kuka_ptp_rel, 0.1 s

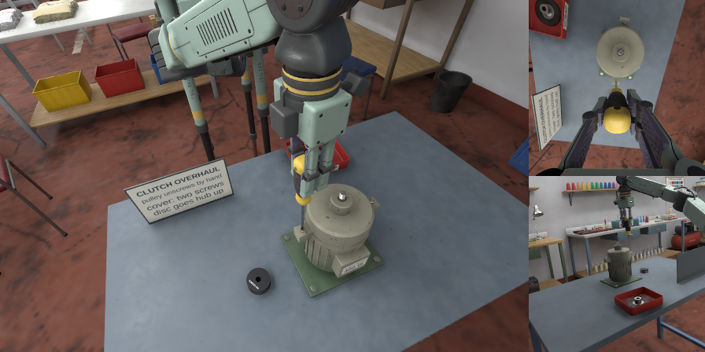R joints 30 114 -78 54 -76 113 -71, 829 1 328, 0 0 -100, 98 19 0, 31. Torso joints 616. Base. Camera 1074 -124 628, -66 16 -74, 32 95 -8

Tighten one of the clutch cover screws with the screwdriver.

PTP_REL {A1 0.19, A2 0.42, A3 -0.76, A4 0.20, A5 0.63, A6 -0.44, A7 11.91}
GRIP(21.7)
